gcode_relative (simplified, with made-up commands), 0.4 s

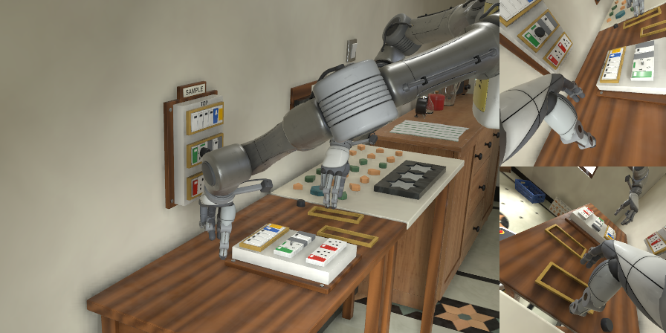R 451 -244 56, 0 1 -100, 17 98 1, 83, tips 11 1 134, 26 101 135, 7 101 135, -10 43 71. L 640 247 100, 0 0 -100, -50 87 0, 83, tips 10 -1 134, 25 -101 136, 7 -100 136, -11 -44 71. Camera 269 1413 647, 25 -92 -29, -96 -26 2

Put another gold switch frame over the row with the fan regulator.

T1 G91 G1 X-0.1 Y0.0 Z-5.2 A0.0 B-0.4 C0.5 S78.6
T1 M100 (thumb) 0.7 4.0 0.0
T1 M100 (index) -1.0 -4.1 0.0
T1 M100 (middle) -0.2 -2.6 0.0
T2 G91 G1 X0.0 Y0.0 Z0.0 A0.0 B0.0 C0.0 S83.5
